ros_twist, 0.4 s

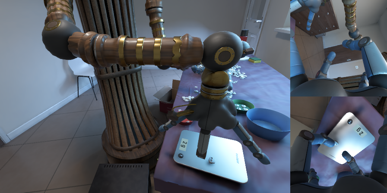R 764 12 93, 0 0 -100, -56 83 0, 36, tips 0 -28 163, 143 0 160, 0 28 163, -143 0 160. L 571 158 289, 8 -100 1, 49 4 87, 36, tips 0 28 179, 146 0 158, 0 -27 178, -144 0 160. Camera 968 -260 446, -81 35 -48, 44 89 -9

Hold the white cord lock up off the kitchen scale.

right_twist: {linear: {x: 0.032, y: 0.067, z: -0.095}, angular: {x: 0.01, y: 0.01, z: 0.02}}
right_gripper: {position: 0.036}
right_thumb: {thumb_x: 0.000, thumb_y: 0.000, thumb_z: 0.000}
right_index: {index_x: 0.000, index_y: 0.000, index_z: 0.000}
right_middle: {middle_x: 0.000, middle_y: 0.000, middle_z: 0.000}
right_ring: {ring_x: 0.000, ring_y: 0.000, ring_z: 0.000}
left_twist: {linear: {x: 0.000, y: 0.001, z: 0.000}, angular: {x: 0.00, y: 0.00, z: 0.00}}
left_gripper: {position: 0.036}
left_thumb: {thumb_x: 0.000, thumb_y: 0.000, thumb_z: 0.000}
left_index: {index_x: 0.000, index_y: 0.000, index_z: 0.000}
left_middle: {middle_x: 0.000, middle_y: 0.000, middle_z: 0.000}
left_ring: {ring_x: 0.000, ring_y: 0.000, ring_z: 0.000}
